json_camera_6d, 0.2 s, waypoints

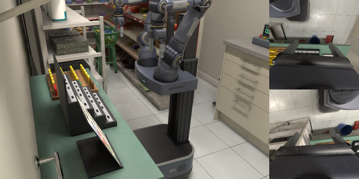R -115 -420 1847, 0 90 44, 35 42 -84, 110. L 108 -189 1250, 0 90 44, 35 42 -84, 110. Base. Camera 724, 0 -89 -45
{"right": {"position": [-0.115, -0.420, 1.847], "rotation": [0.937, -0.153, 0.315, 0.350, 0.417, -0.839], "gripper": 0.110}, "left": {"position": [0.108, -0.189, 1.250], "rotation": [0.937, -0.153, 0.315, 0.350, 0.417, -0.839], "gripper": 0.110}, "base": [0.000, 0.000, 0.000]}

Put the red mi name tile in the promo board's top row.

{"right": {"position": [-0.115, -0.419, 1.844], "rotation": [0.936, -0.155, 0.315, 0.351, 0.420, -0.837], "gripper": 0.110}, "left": {"position": [0.108, -0.186, 1.247], "rotation": [0.937, -0.155, 0.314, 0.351, 0.420, -0.837], "gripper": 0.110}, "base": [0.022, 0.030, 0.020]}
